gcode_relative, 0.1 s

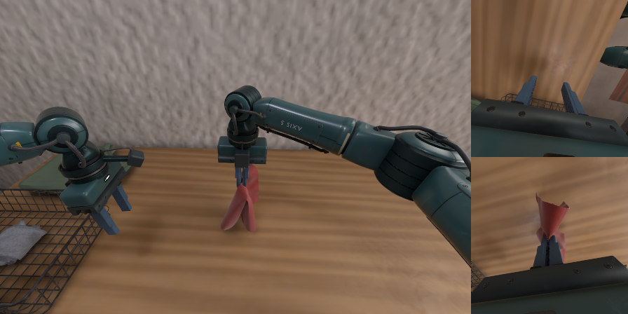R 525 -16 961, 1 0 -100, -6 -100 0, 4. L 407 250 962, 0 -10 -99, -100 0 0, 50. Base. Head 0 34. Camera 118 0 1316, 83 0 -56, 0 -100 0

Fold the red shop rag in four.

T1 G91 G1 X-0.9 Y-0.4 Z3.4 A0.0 B0.0 C0.0 S5.2
